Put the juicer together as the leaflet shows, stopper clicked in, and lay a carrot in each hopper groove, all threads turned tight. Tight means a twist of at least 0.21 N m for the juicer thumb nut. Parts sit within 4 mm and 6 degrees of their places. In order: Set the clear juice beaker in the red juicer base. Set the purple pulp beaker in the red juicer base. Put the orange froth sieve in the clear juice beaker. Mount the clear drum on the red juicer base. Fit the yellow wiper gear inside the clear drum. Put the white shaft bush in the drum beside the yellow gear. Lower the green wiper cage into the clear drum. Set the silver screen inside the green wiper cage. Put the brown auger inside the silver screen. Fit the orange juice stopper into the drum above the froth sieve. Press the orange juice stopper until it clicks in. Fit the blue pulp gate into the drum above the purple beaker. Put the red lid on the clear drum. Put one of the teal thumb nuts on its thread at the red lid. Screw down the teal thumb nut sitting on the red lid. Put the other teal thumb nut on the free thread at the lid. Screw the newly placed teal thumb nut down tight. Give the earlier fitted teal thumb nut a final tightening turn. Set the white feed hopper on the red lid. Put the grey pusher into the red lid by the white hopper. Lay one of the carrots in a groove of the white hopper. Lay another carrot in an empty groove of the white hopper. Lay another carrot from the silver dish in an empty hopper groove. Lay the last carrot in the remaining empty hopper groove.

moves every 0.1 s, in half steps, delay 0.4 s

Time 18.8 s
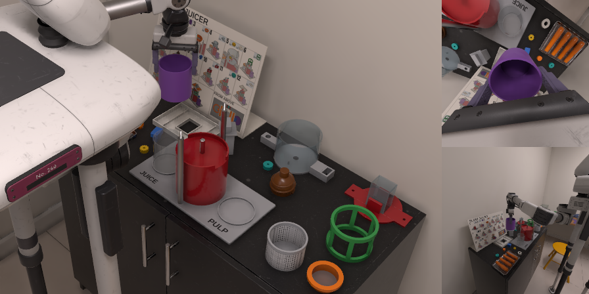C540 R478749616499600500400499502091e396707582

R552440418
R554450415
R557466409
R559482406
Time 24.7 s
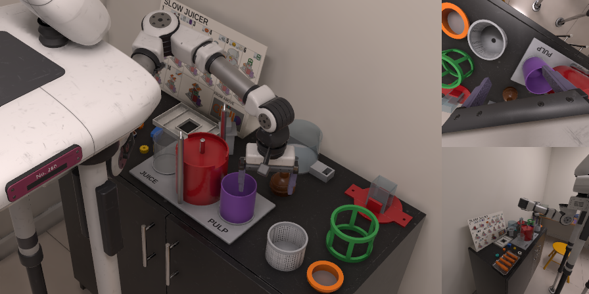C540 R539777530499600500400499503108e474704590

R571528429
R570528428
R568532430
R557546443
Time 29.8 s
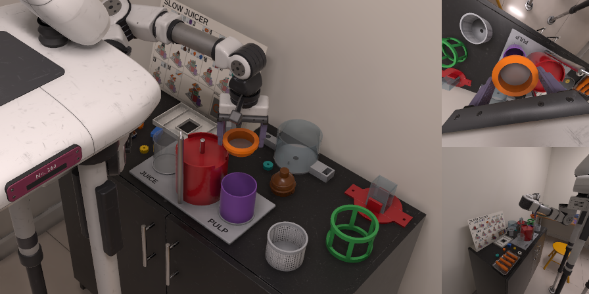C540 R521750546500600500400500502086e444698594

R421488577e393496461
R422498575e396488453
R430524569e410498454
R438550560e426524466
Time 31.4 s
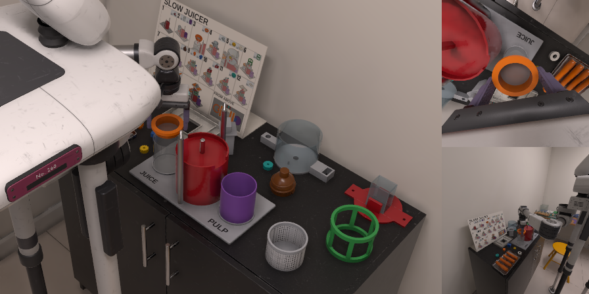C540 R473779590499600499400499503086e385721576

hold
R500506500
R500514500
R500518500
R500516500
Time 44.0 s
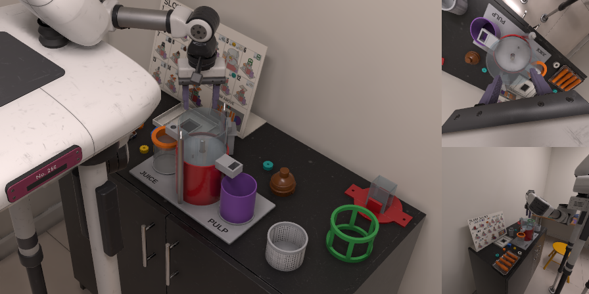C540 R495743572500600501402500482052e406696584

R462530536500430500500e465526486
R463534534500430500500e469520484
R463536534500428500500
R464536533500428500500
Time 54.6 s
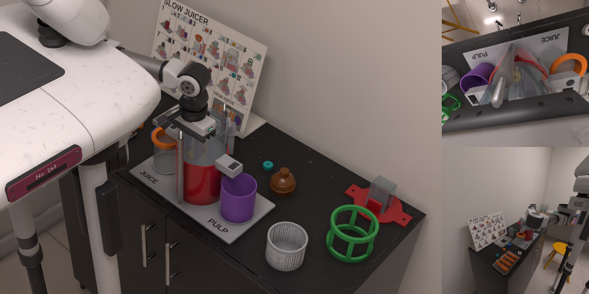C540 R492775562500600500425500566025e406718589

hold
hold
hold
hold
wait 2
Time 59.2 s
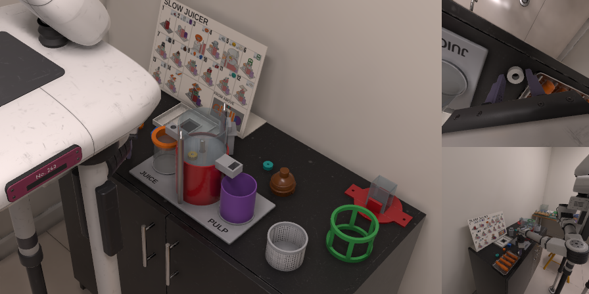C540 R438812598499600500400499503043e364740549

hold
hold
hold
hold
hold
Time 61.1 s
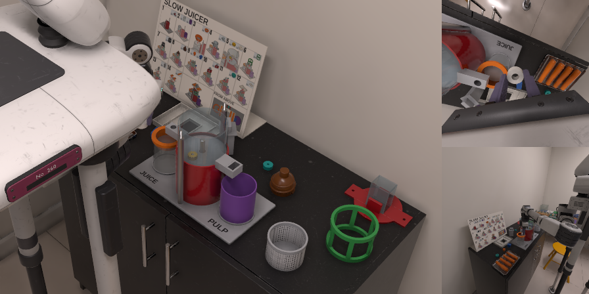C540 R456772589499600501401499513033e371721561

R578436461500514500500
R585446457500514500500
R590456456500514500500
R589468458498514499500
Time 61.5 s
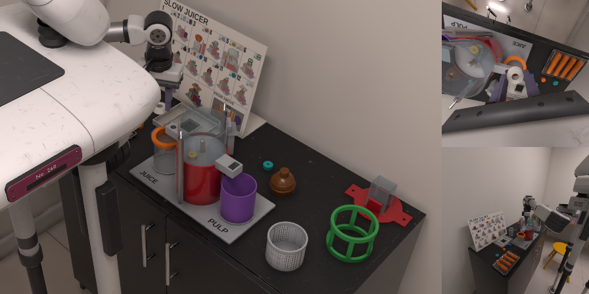C540 R471752582499600500402499521033e381709571

R570498465498512499500
R546526477500508500500
R522544490
R508546497e505510507
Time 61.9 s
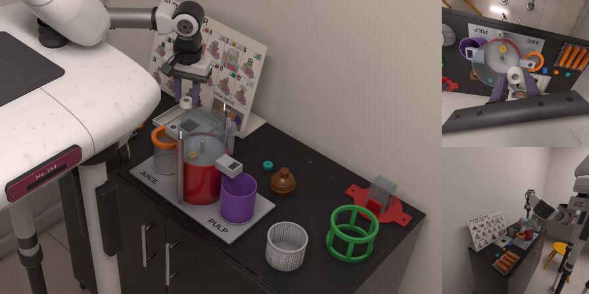C540 R489741573499600501405499532033e399699581

R500530500
hold
hold
hold
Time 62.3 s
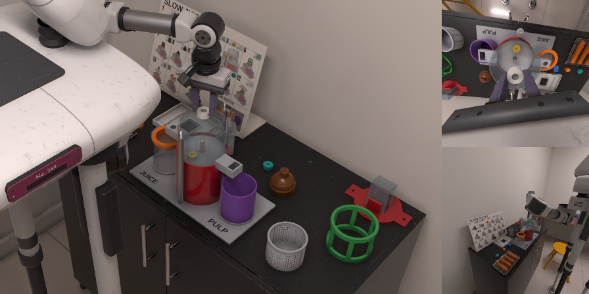C540 R498746569499600500407499536033e411697587

R499516502
R500532503
R502548501498502499500
R500558500
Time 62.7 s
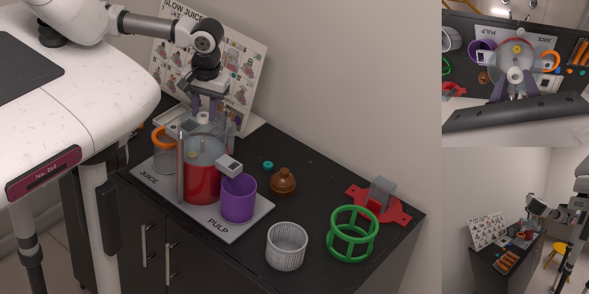C540 R498749569499600500407499536033e410698587

R498556499
R500548500
R500536500
R500528500
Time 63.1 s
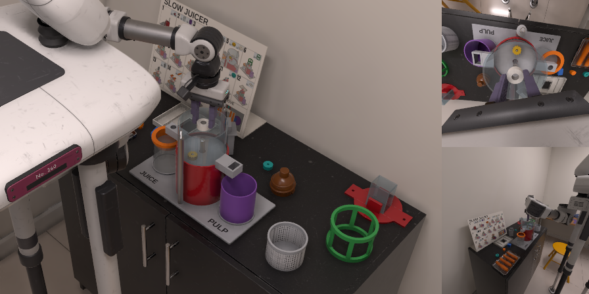C540 R498757569499600500407499537033e410701588

R500534500
R500542500
R500538500
R500526500
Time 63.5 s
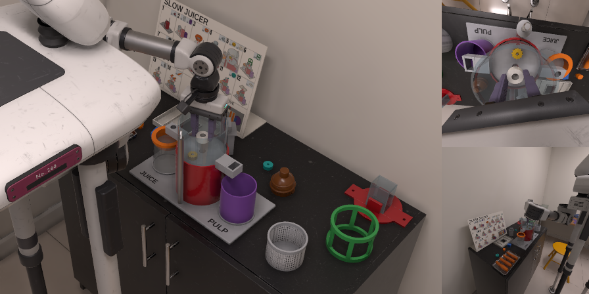C540 R498766569499600500407500537033e410705589

R501514498
hold
hold
hold
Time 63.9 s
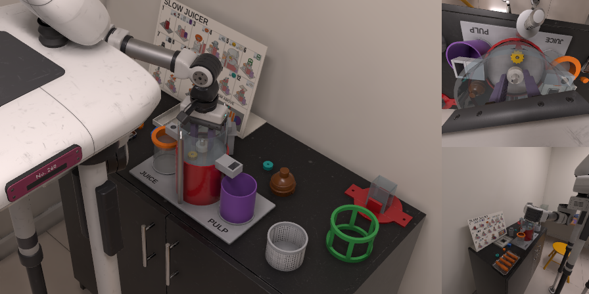C540 R498774569499600500407499537033e410709590

R499500502500500500510
R500500500500500500507
hold
hold
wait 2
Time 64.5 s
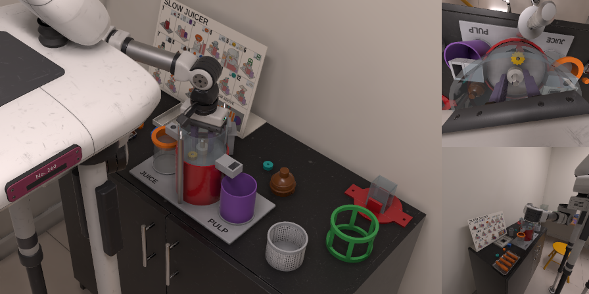C540 R498775569499600500407500537033e411710590

hold
hold
R499472502
R499442502
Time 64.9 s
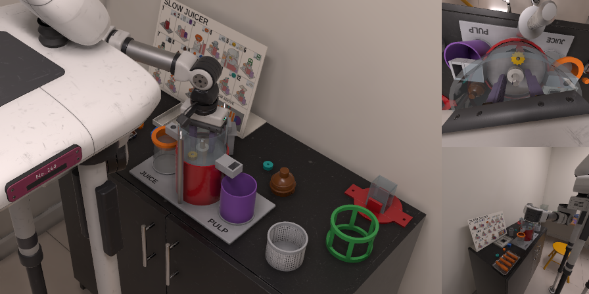C540 R498775569499600500407500537040e411710590

R500422500
R500416500
R500412500
R504412498500500500523
R522422490
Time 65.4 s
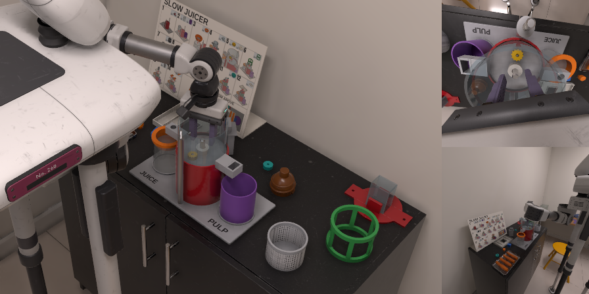C540 R498768569500600500407500537040e410707590

R544438480
R570470468
R589500461e610488523
R597522457e621512528
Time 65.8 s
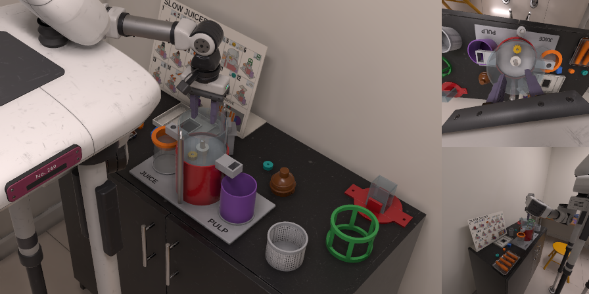C540 R498751569500600500407500537040e410699587

R596534456e621516519
R593540456
R592544458
R590548459
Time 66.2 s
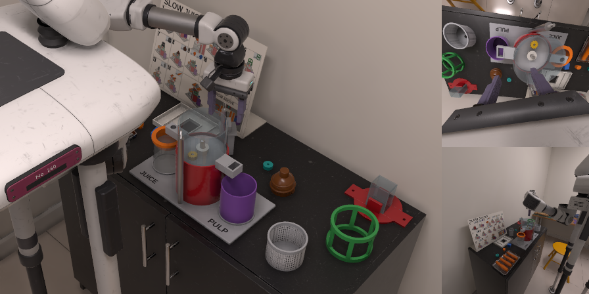C540 R514744562499600500407499537063e426693590

R590552459
R590552459
R589552461
R589552461
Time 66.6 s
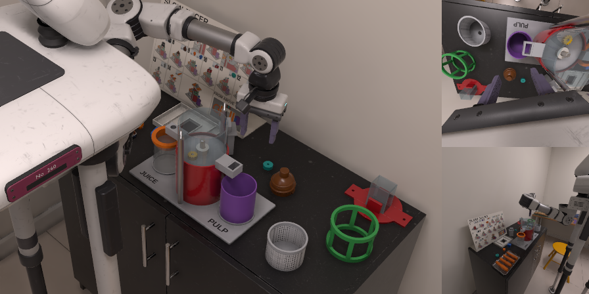C540 R534753553499600500407499537063e450696593

R589552461
R589552461
R590552459
R590552459
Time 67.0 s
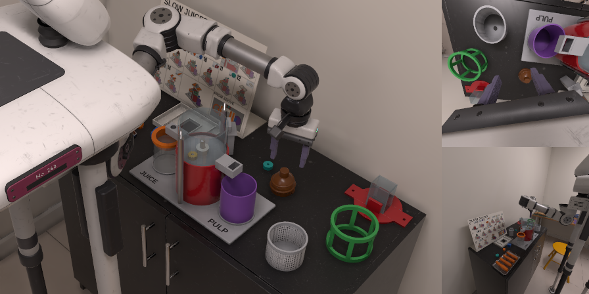C540 R553764544499600500407499537063e472700589

R589552461
R588552462
R584548464
R570540471
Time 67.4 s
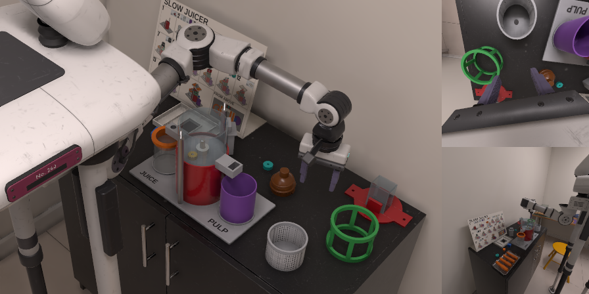C540 R571774535499600500407499537063e492706582

R551530478
R528516489
hold
hold
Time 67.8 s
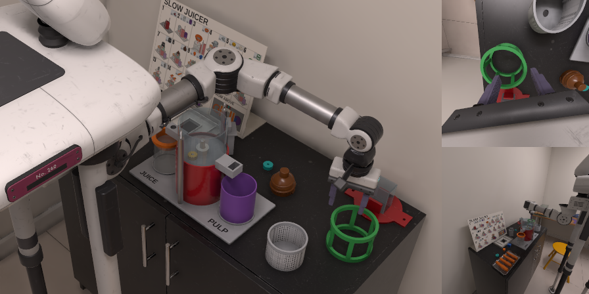C540 R589785527499600501407499537063e509714569

hold
R500518503
R500536500
R500544500
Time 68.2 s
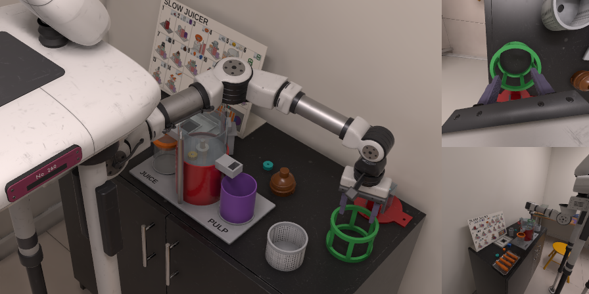C540 R594788525499600501407499537063e514717564

R500538500500500500526
R500524500
hold
R500502500
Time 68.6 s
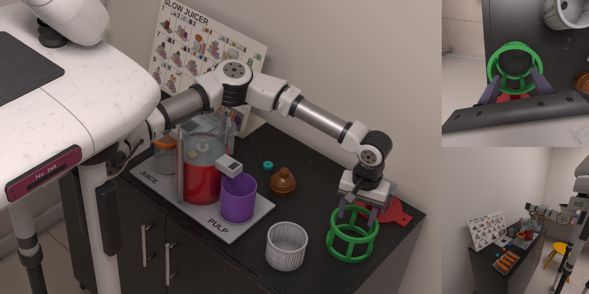C540 R594792525500600501407499537063e514719564

hold
hold
hold
hold
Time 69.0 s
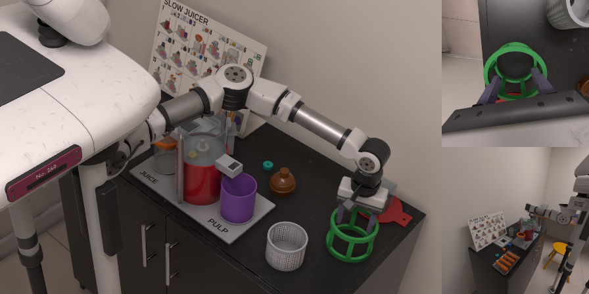C540 R594796525500600501407499537072e515722564

R495472503
R484444507
R462424517501500498500
R440422527
R426422534501498498500
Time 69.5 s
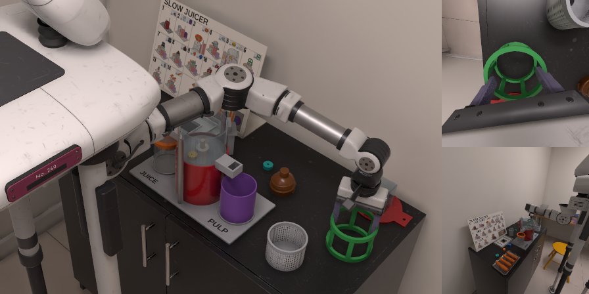C540 R594796525500600501407499537084e514722564

R422424536
R419424536
R419426536503500500500
R419426536
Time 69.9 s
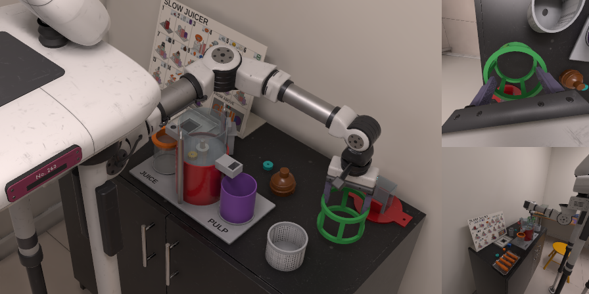C540 R585781529501600501407500537084e508713570

R419428536
R418428538500500500500
R418428538e414480529
R418426538503500500500e419498530
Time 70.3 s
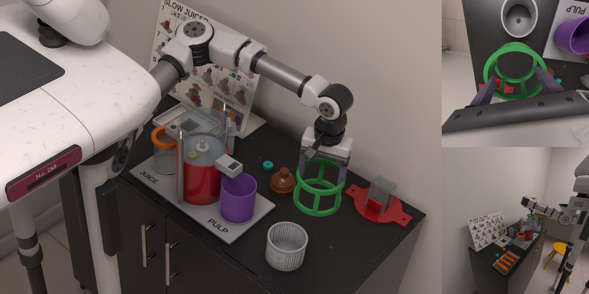C540 R568765537502600503407501536084e492703581

R418428538
R418428538
R418428538501498498500
R415432538
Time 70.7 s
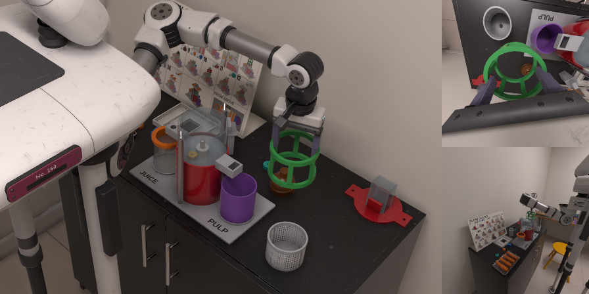C540 R551750544503600503407501536084e474695587

R411438539
R407450541502500501500e396488495
R404460544503500500500e389494492
R398470545e387510490
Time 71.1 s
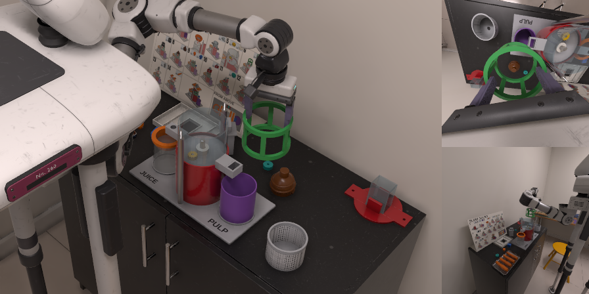C540 R534735552504600505407502535084e456693591

R400482546501500498500e390524487
R414504539e399524482
R436526529e419524483
R466542515e446512486
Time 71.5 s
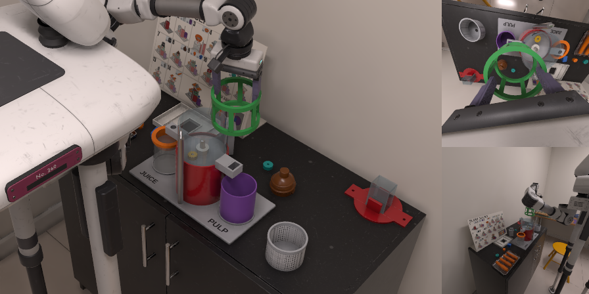C540 R517726559504600506407502535084e434691590

R489546507e465496486
R499530502e485490490
R499510502e494494495
hold
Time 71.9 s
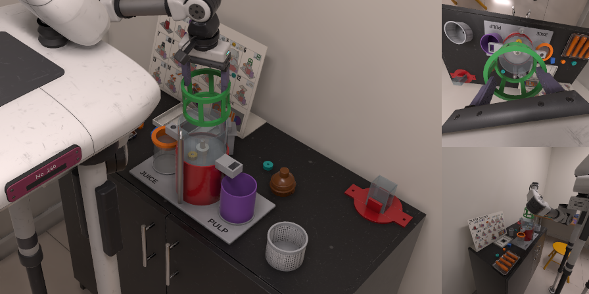C540 R499726567505600506407503535084e413696587

R500500500
hold
R500506500
R500514500
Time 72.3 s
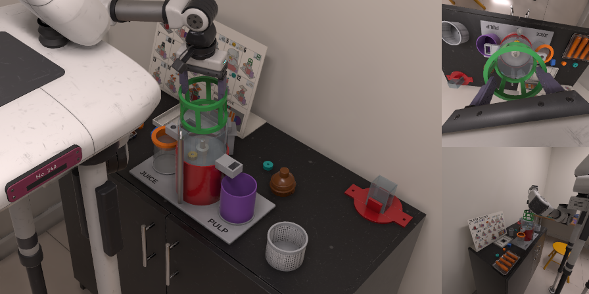C540 R497732568505600506407502535084e409695585

R498516499
R498516499
R498514499
R498516499499500502500
R503520503495500503500
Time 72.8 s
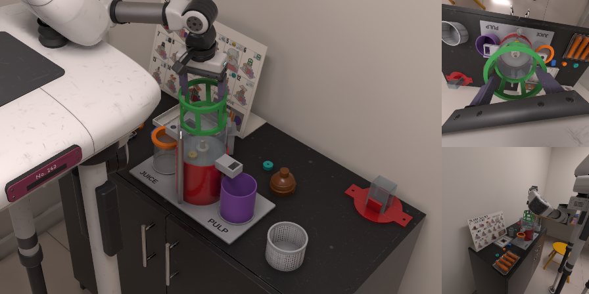C540 R497734568505600506407502536084e409696585

R508524507491500508500
R508530507491500508500
R505538504495500506500
R502546501
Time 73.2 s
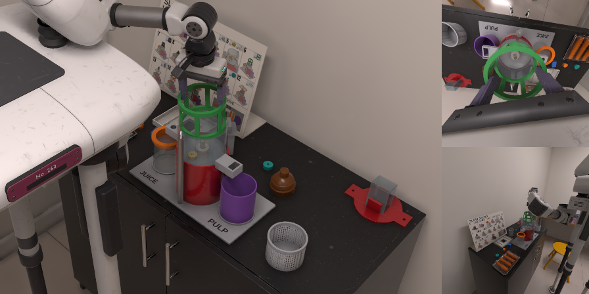C540 R497737568505600506407502535084e408697586

R500552500
R500560500
R500562500
R500546500
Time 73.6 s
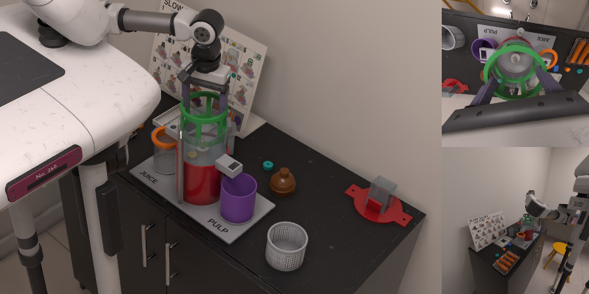C540 R498744569500600500406500535084e411700588

R500524500
R498512499
R500508500
hold
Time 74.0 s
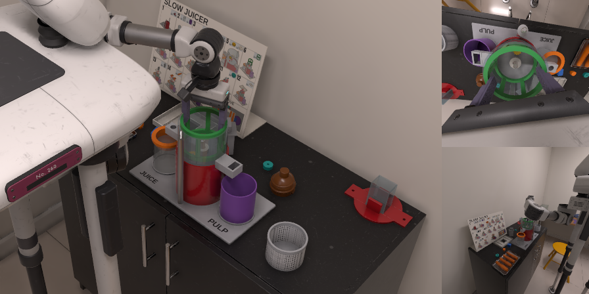C540 R498758569499600500407499536084e411706590

hold
R500500500500500500490
R500500500500500500490
R500500500500500500490
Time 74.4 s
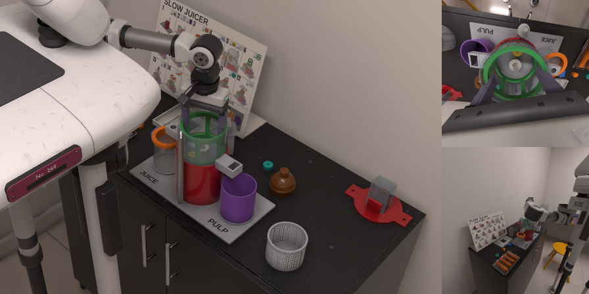C540 R498760569499600500407499536084e411708590

R500500500500500500495
hold
hold
hold
hold
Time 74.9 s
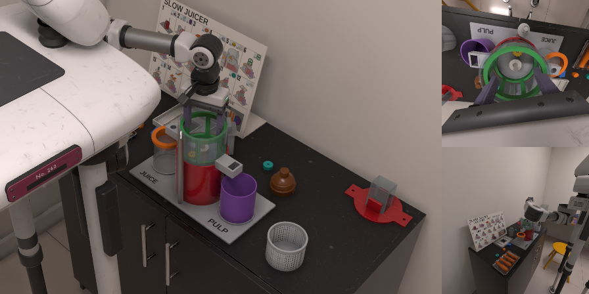C540 R498760569500600500407500536074e411708590

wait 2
R500470500
R501440498500500500480
R507420492
R518420482
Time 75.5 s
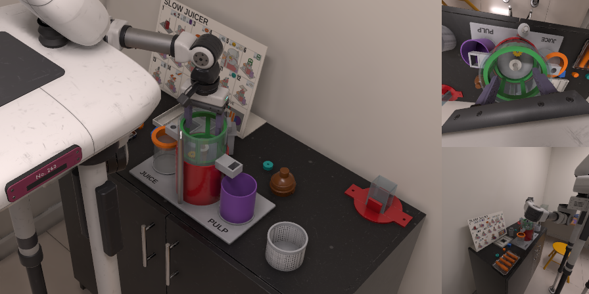C540 R498760569500600500407500536069e411708590

R543450456e557450504
R567488431
R577516419
R576530420
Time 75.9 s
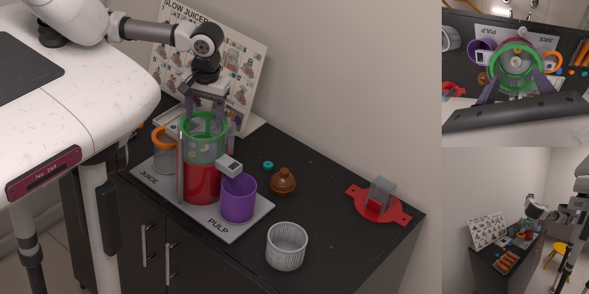C540 R498750568500600500407500536061e412703589

R572546425e619520518
R568558430e618538517
R566570433
R562576437
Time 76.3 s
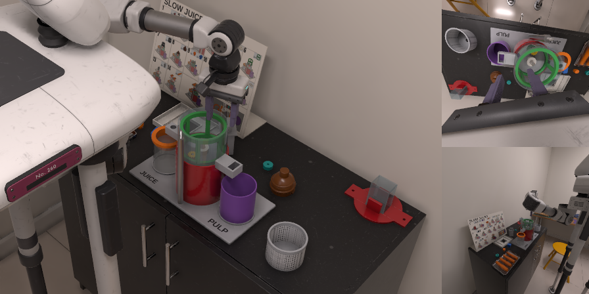C540 R511744556499600501407499536049e428694591

R561578439
R561578439
R561576439498502499500
R561576439
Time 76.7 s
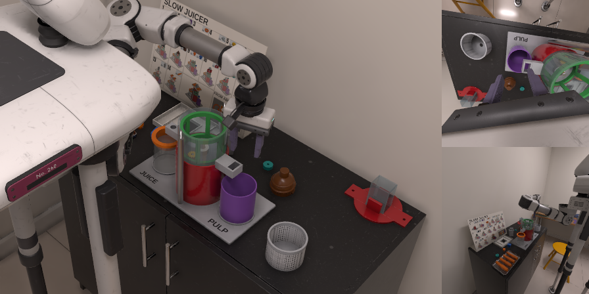C540 R524754543499600501407499535049e453698593

R559576440
R555574442
R546560453501500498500
R536544465
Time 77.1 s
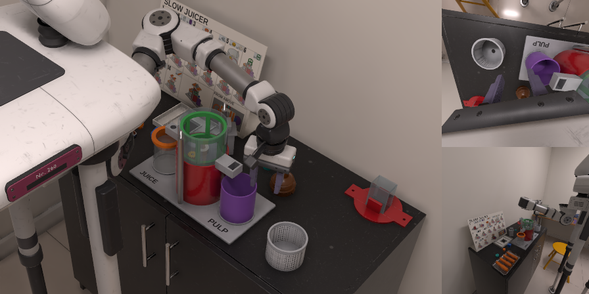C540 R536771529499600501407499536049e474703590

R518524482
hold
R500500500
hold
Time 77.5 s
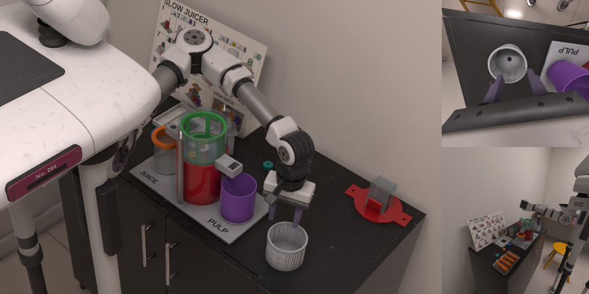C540 R549786517499600501407499536049e492711583

R500502500
R500518500
R500536500
R500544500
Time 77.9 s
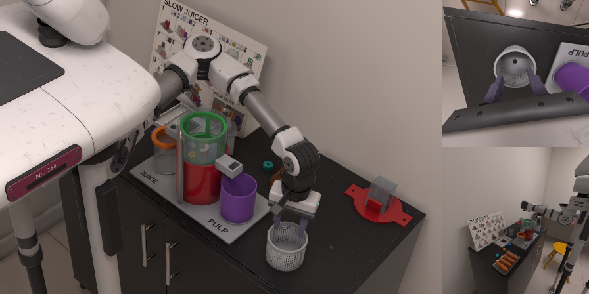C540 R552791514500600501407499536049e495713581

R500540500500502500525
R500524500
R500510500
hold
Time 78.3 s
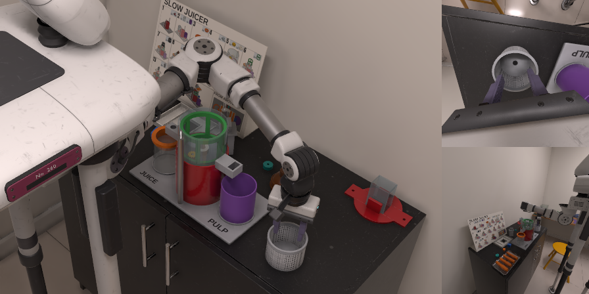C540 R552796514500600501407499536049e496715581

hold
hold
hold
hold
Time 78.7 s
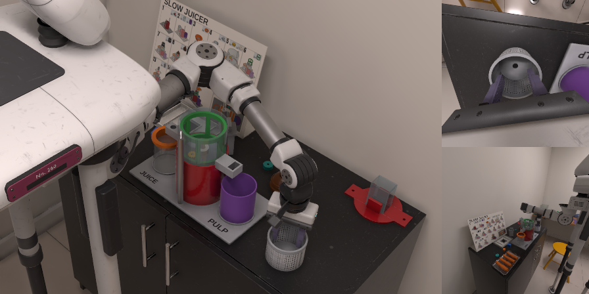C540 R552800513500600501407499537054e497717580

R497472503
R492444509
R480420520
R468412531
R461408540
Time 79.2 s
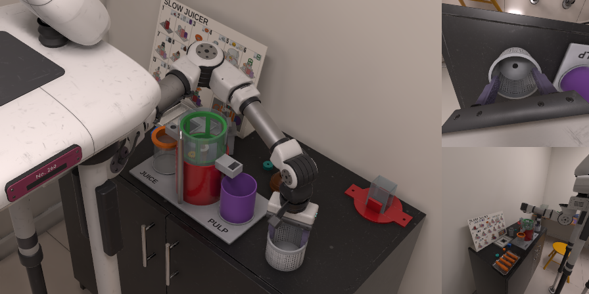C540 R552800514500600501407499537069e497718580

R458408543
R457410544
R455412546
R453414549
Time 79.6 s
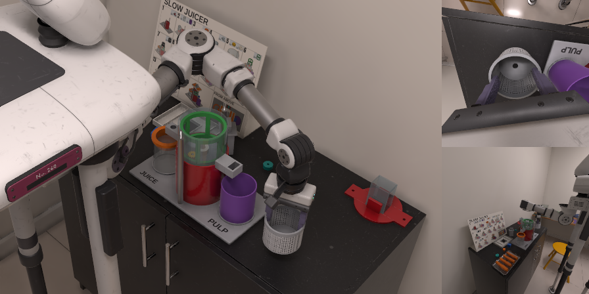C540 R548785517500600501407500537069e490709584

R451416551
R450418552
R450418552
R449420554
